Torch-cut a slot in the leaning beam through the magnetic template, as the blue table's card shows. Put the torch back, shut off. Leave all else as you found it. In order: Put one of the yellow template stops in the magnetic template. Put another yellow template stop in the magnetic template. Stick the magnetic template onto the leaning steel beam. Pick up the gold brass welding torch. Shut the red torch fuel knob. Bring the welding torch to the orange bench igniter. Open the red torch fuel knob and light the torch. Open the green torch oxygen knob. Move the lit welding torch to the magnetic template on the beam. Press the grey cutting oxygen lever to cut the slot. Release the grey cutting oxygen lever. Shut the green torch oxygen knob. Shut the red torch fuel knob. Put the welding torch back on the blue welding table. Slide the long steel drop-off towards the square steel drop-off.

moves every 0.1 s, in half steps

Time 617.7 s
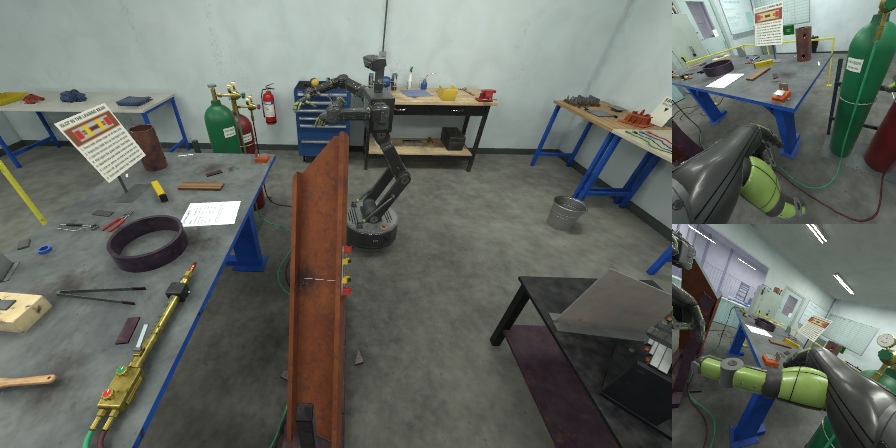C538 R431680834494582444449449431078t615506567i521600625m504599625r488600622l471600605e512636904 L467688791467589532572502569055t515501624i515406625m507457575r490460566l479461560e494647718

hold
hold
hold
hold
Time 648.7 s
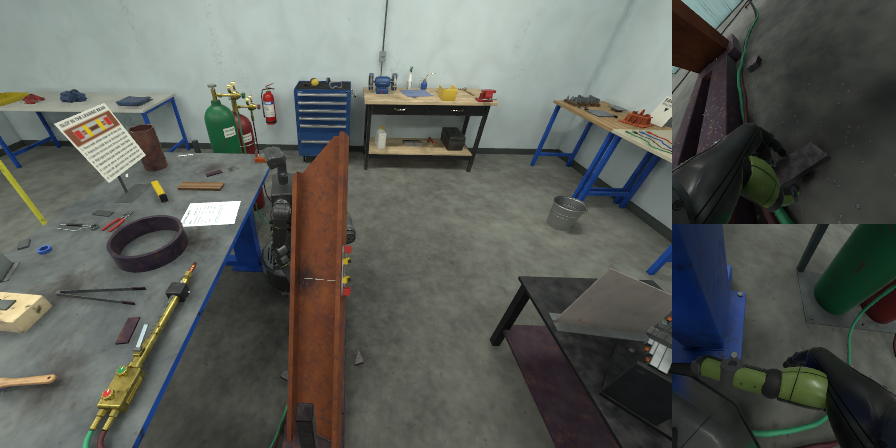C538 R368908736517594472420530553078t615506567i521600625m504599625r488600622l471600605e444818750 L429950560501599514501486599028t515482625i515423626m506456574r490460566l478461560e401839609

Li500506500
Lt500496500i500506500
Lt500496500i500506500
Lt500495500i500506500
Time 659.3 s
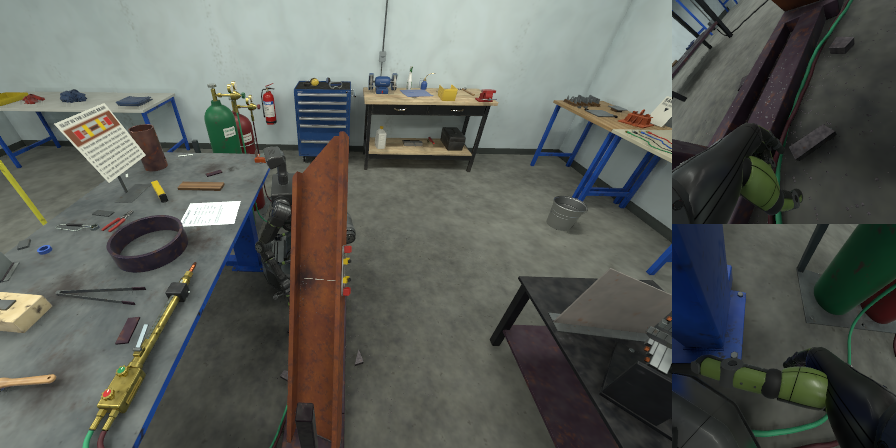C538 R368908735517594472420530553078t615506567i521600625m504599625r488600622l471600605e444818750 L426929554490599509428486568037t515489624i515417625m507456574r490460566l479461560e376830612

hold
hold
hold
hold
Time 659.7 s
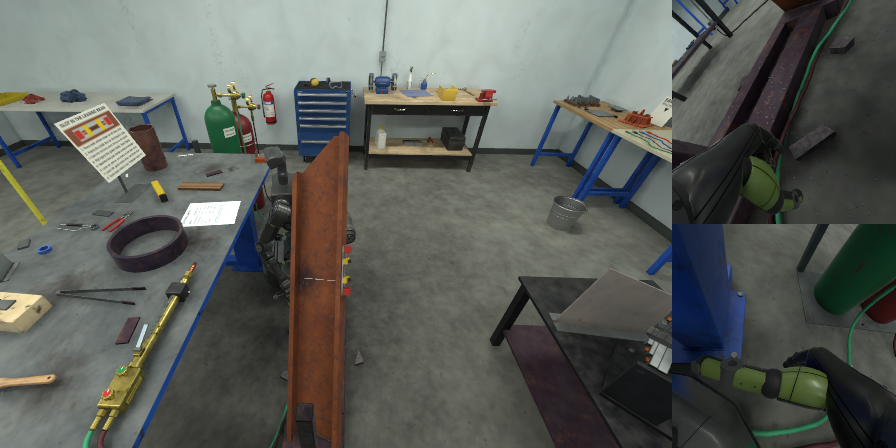C538 R368908736517594472421530553078t615506567i521600625m504599625r488600622l471600605e444818750 L425929554490599509428486568037t515489624i515417625m507456574r490460566l479461560e376830612

done
